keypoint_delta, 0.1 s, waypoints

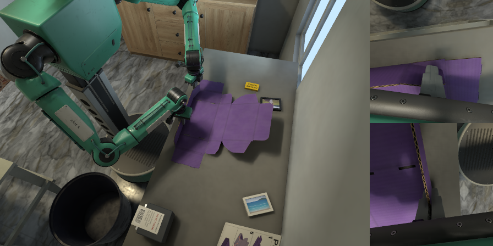R -95 955 584, 1 100 0, -95 1 31, 3. L -22 940 802, 0 100 0, 59 0 81, 0. Base. Camera 1812, -7 85 52, 100 9 0

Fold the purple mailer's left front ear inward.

R500500500495501501504501499 L525501472503500506500500496 B500500500
